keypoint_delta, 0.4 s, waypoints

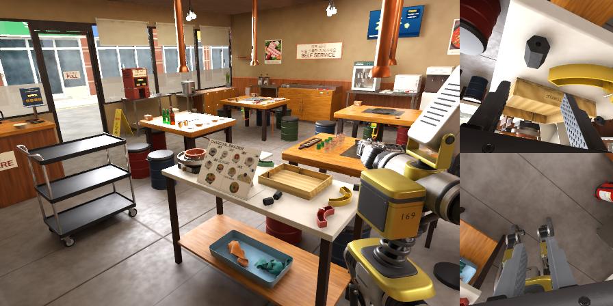R 958 366 757, 1 100 0, 17 0 -99, 24. L 795 675 1515, -59 74 32, -49 -1 -87, 60. Base. Camera 798, -1 33 94, 100 3 0

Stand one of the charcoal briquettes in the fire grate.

R500500500 L472605520494494506494493506
